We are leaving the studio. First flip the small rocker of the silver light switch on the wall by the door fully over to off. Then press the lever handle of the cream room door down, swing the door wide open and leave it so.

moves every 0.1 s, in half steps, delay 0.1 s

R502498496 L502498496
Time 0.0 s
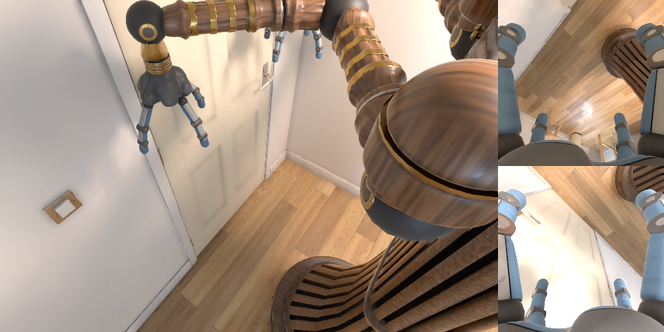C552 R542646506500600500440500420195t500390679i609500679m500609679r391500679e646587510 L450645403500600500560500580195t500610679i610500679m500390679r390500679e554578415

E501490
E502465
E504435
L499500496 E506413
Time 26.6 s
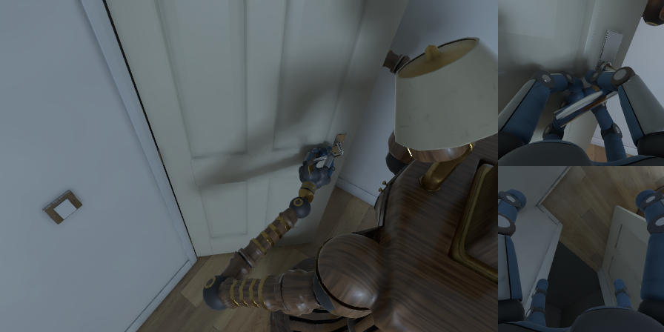C552 R612747572503600495444498417195t500390679i609500679m500609679r391500679e681685498 L583738452549488586543417464016t500523680i509500671m494488673r482500676e476760317

L505502425513520503500
L504502429513520503500t500493496i509500505m506495503r501500499
L503502432513518503500t500492496i508500505m506496503r503500499
L501502436513516503500t500491496i507500504m506497503r504500498
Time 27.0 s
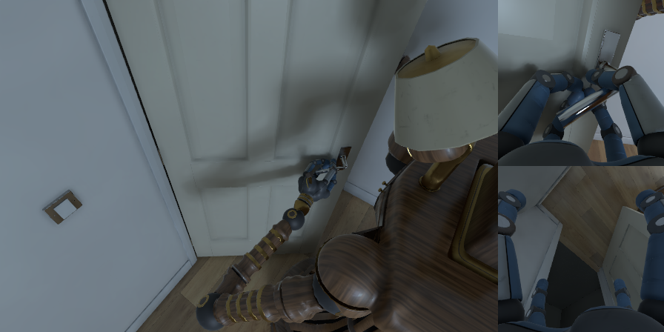C552 R612747572503600495444498417195t500390679i609500679m500609679r391500679e681685498 L584738436559486579538418457016t500523680i509500671m494488672r482501677e473758303

L501504442511514501500t500490495i504500503m506499501r506499497
L499504446511514501500
L500504450511514501500m505498502r504499498
L498504454511512501500
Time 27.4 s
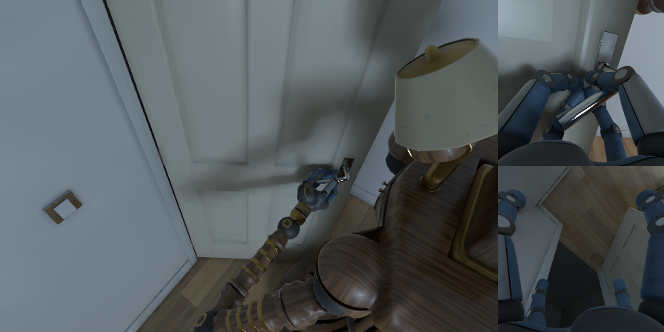C552 R613747572503600495444498417195t500390679i609500679m500609679r391500679e681685498 L583738425566484574534419452012t500522679i508501671m495490672r484501676e474758291

L498504460511512501500
L498504463511510501500
L496500467511510504500
L494492471511510509500t500493497i506498504m505495503r502498499
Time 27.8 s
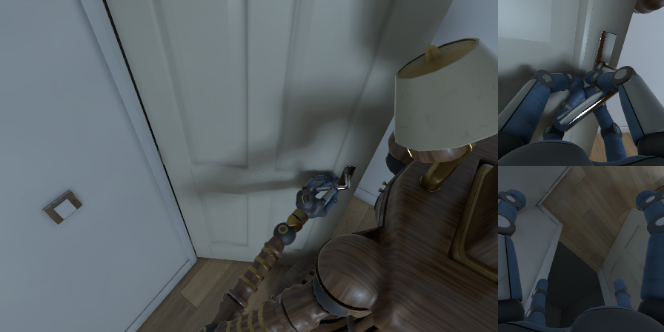C552 R613747572503600495444498417195t500390679i609500679m500609679r391500679e681685498 L583738417570483569532421448010t500520678i509502671m495490672r484502676e474756283

L491484474513508515500
L488480479513506518500t500496498m505495503r501498499
L486478480511506519500t500497499i506499503m504494503r500499500
R500496497 L488478479508506519500t500498499i505500502m502495503r498499501
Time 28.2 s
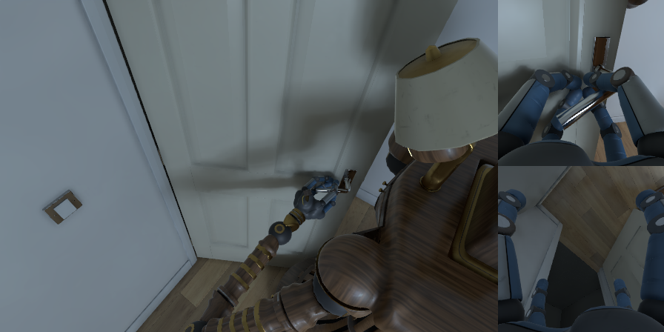C552 R613747572503600495443498418195t500390679i609500679m500609679r391500679e681685498 L581733413575490565540427444013t500519678i514500675m499486675r485500675e463743285

L488484479507504515500t500502501i507500504m501493504r494500504
L492488481506504510500
L496494485
Lt500501500m500499501
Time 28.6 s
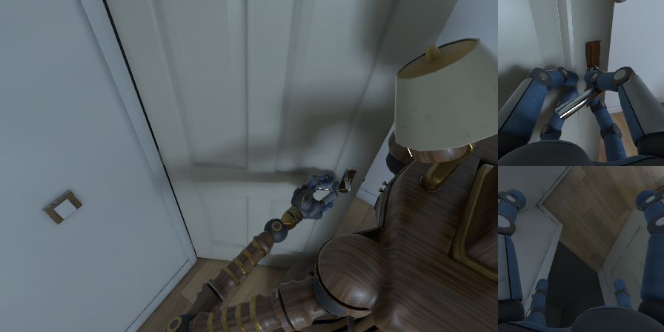C552 R612747572503600495444498417195t500390679i609500679m500609679r391500679e680685498 L579731409577495563544432441022t500521679i520500678m500480678r480500679e457733285

L500498497
R503498497
Lt500499500
hold
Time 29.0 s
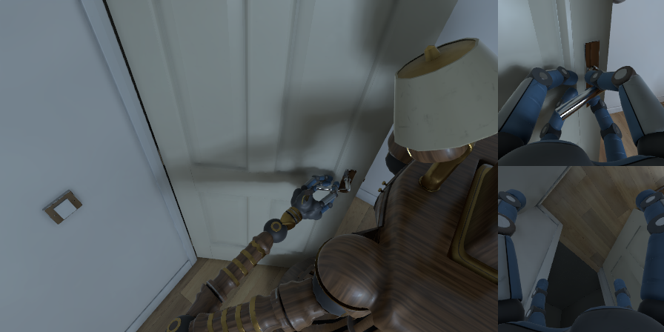C552 R613747572503600495443498418195t500390679i609500679m500609679r391500679e681685498 L579731409577495563544433441023t500522679i520500679m500479679r479500679e457734285

hold
L500502497
hold
R500498497
Lt500499499
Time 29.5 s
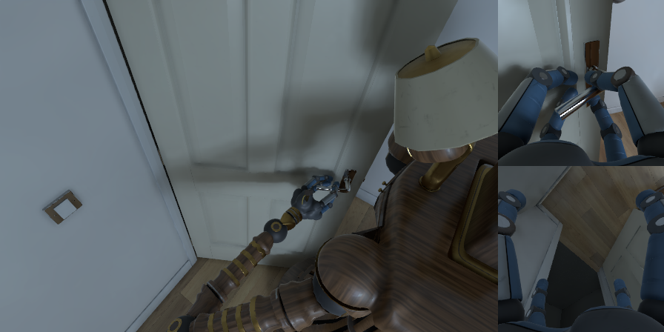C552 R612747572503600495444498417195t500390679i609500679m500609679r391500679e681685498 L579731409577495563544433441023t500522679i520500679m500479679r479500679e458734285

hold
Lt500498499
L499500493
L498498488501502502500
L500498487
L500500487
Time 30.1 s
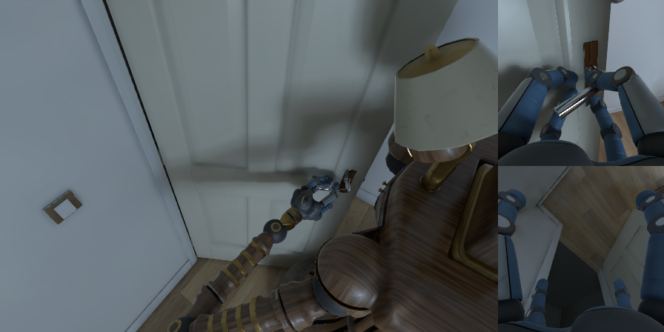C552 R612747572503600495444498417195t500390679i609500679m500609679r391500679e681685498 L579731408578495563544433440023t500522679i520500679m500479679r479500679e457734284

L498502488500502500500
L498502488t500497499
hold
Lt500496498
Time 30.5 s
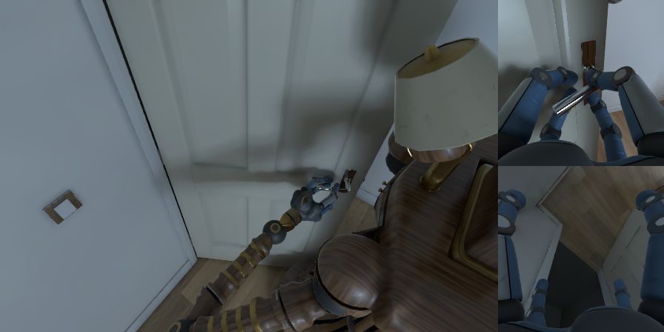C552 R612747572503600495444498417195t500390679i609500679m500609679r391500679e681685498 L579731407578495562543432440023t500522680i520500679m500479679r479500679e458734283

Lt500495497
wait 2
L498502491t500495497
L498502488t500494497
L498502486501502502500
L497502487
L497504487
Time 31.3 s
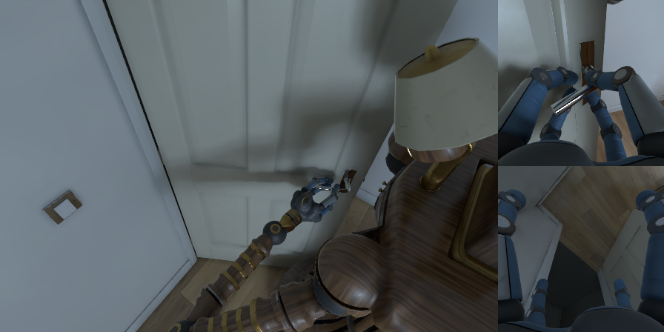C552 R612747572503600495444498417195t500390679i609500679m500609679r391500679e681685498 L579730406578495562543433440024t500523680i520500679m500479679r479500679e458733281

L498504488t500493496
L498504491500502500500t500492496
hold
L497504497501502502500t500492496
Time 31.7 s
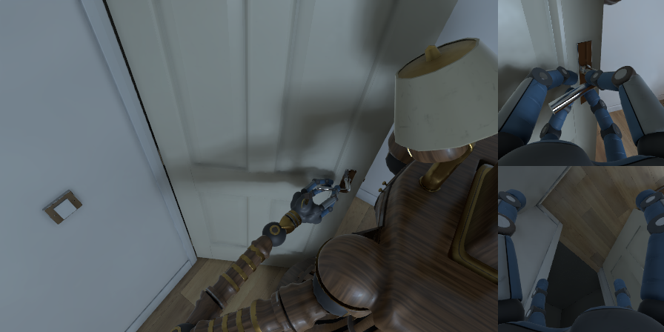C552 R612747572503600495444498417195t500390679i609500679m500609679r391500679e681685498 L578730405579495561542432440024t500523679i520500679m500479679r479500679e458734280

Lt500491496
Lr501501499
Lt500495497i498500500m500503500
L500504500t500498499i495500500m500505500r501500500
L500504503m500505500
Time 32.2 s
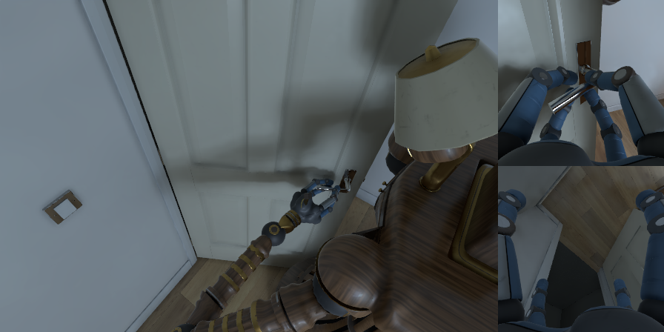C552 R612747572503600495444498417195t500390679i609500679m500609679r391500679e681685498 L578730405579495561542433439023t500523680i520500679m500480679r479500679e458734280

L500504503501498502500t500498499i495500500m500505500
Lt500487493i486500491m500515491r516500491
L502502499t500475485i472500479m500529478r531500479
L500502497t500466478i463500468m500537468r539501469
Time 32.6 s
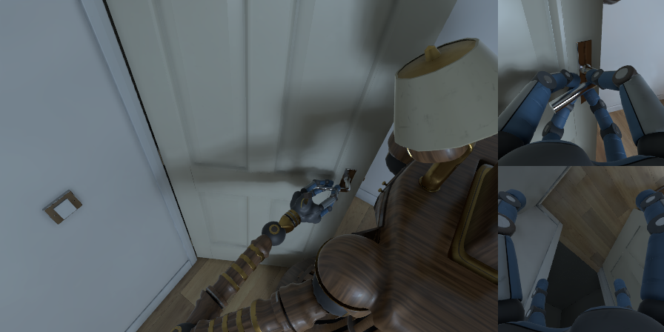C552 R612747572503600495444498417195t500390679i609500679m500609679r391500679e681685498 L578730406579495561543433439014t500524680i512500677m500490676r484498677e458734281

L498502494i466499472m500533472r534504474
L497504490t500469479r532504475
R499496496 L496506485500502500500r532505476e499494490
L495506481r534503474e500494487
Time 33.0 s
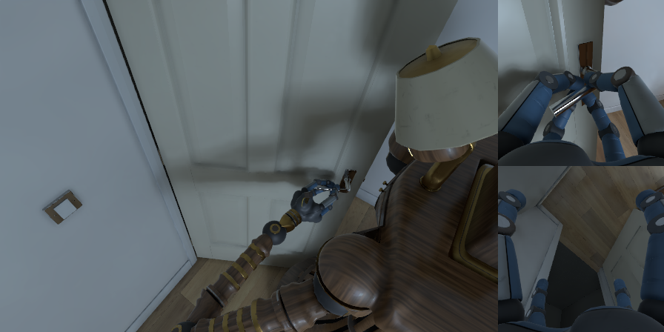C552 R613748572503600495444498417195t500390679i609500679m500609679r391500679e681685498 L579730406579494561542432440008t500520678i509502674m499492674r487496675e458734281

L493506480e500496482
R496496495 L491504476e505498478
Le505498478
hold
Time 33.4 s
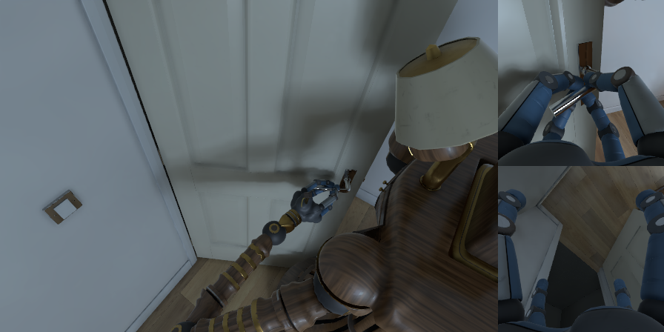C552 R613748572503600495444498417195t500390679i609500679m500609679r391500679e681685498 L579730406579494561542432440008t500519678i509501674m500492674r487495675e458734280

hold
L493504482t500485491i483499488m500517488r518503488
L494504487t500501500i499500500m500501500r501500500
R502494496 L497504490i501500500m500499500r499500500
L496504493503500503500t500501500i501500500m500499500r499500500
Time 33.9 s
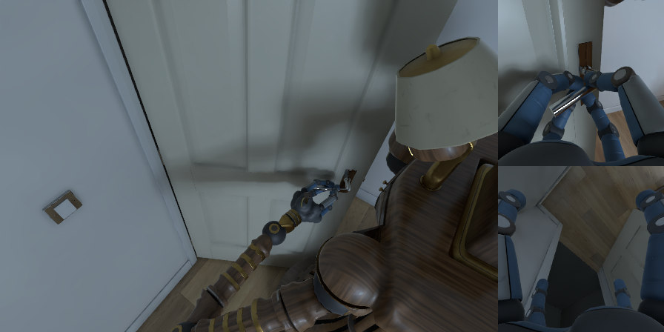C552 R612747572503600495444498417195t500390679i609500679m500609679r391500679e681685498 L579730406579494561542432440012t500522679i511502676m500490675r486495676e458734280

Lt500500499i500499499m499499499r499500499
Lt500500498i500499498m499499499r498500499
R506500498 L500502497t500506498i512499499m499486500r490502501
L502502496t500513498i522498500m499475501r483503502
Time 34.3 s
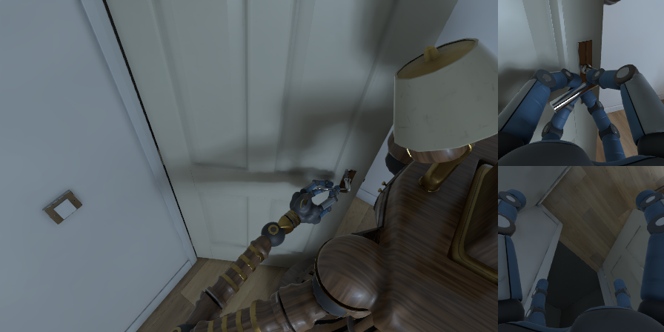C552 R612747572503600495444498417195t500390679i609500679m500609679r391500679e680685498 L578731405579494561542433439019t500526679i515502676m500487675r483495675e458733280

R505498496 L501500492t500521499i530498502m500471503r479504503
R500496497 L497498487500502500500t500517500m500478503r480503502
R497496497 L486500483t500507501i512500502
R495498497 L471502477500500500500
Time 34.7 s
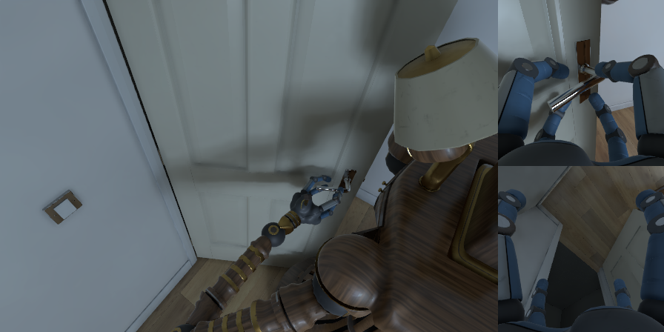C552 R613747572503600495444498418195t500390679i609500679m500609679r391500679e681685498 L578731404580495560542433439068t500546678i543500678m500458678r461500678e459733277

L456502469t500498501
L445502460e537506410
L433504454r499500500e550512398
L423504455e553506401
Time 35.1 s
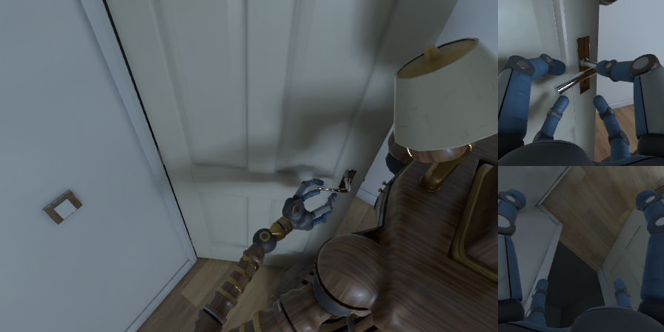C552 R612747572503600495444498417195t500390679i609500679m500609679r391500679e681685498 L568731396579495561542433439070t500545679i545500678m500456678r456500679e467734257

L417502457e558508413
R502498499 L417504460e561518426
L425504466e545512447
L437502474
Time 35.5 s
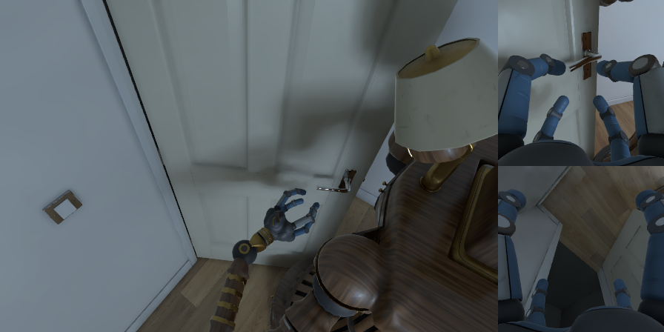C552 R613747572503600495444498417195t500390679i609500679m500609679r391500679e681685498 L550732387579495561542433439070t500545679i545500678m500456678r456500679e479736240

L452502483
L467502488
L484498493
hold
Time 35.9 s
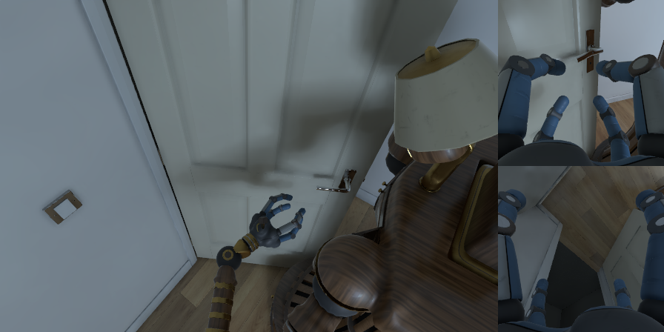C552 R612747572503600495444498417195t500390679i609500679m500609679r391500679e681685498 L540733384579495561542433439070t500545679i545500678m500455678r456500679e482735237

hold
hold
hold
hold
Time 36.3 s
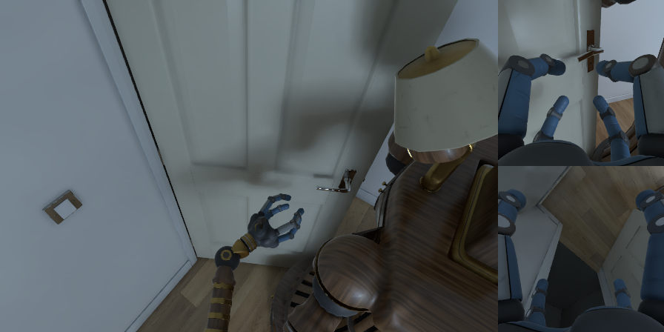C552 R613747572503600495444498417195t500390679i609500679m500609679r391500679e681685498 L540733384579495561542433439070t500545679i545500678m500455678r456500679e482735237

L500500497
hold
hold
hold
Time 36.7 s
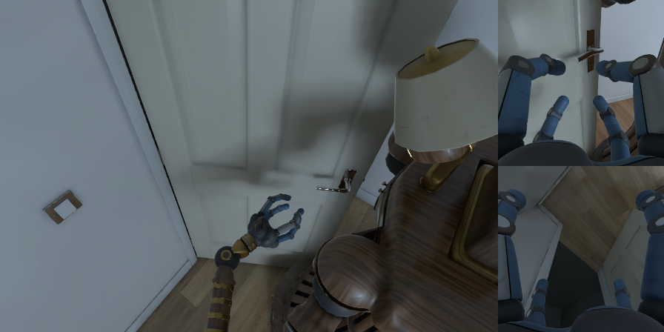C552 R613747572503600495444498417195t500390679i609500679m500609679r391500679e681685498 L540733384579495561542433439070t500545679i545500678m500455678r456500679e482735237

done
